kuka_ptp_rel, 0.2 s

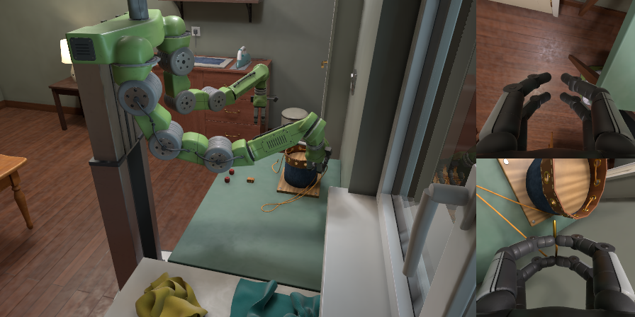R joints -8 21 38 55 66 -113 -13, 652 3 968, 25 52 -81, 35 73 58, 0, tips 18 -8 130, 18 7 131, -18 6 131, -18 -7 131. L joints 48 1 65 42 52 -137 94, 396 548 895, 0 0 -100, 0 -100 0, 14, tips 19 15 146, 18 -15 147, -18 -16 146, -18 16 147. Torso joints 705. Base. Camera 473 -1175 1638, -10 87 -49, 99 11 0

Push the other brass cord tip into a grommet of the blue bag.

R: PTP_REL {A1 0.09, A2 -2.01, A3 1.68, A4 1.74, A5 0.76, A6 -1.26, A7 1.07}
L: PTP_REL {A1 0.55, A2 -1.91, A3 1.77, A4 0.99, A5 0.89, A6 -0.89, A7 0.16}
SET_base({forward 13.8, left 1.9, turn_left 0.96})
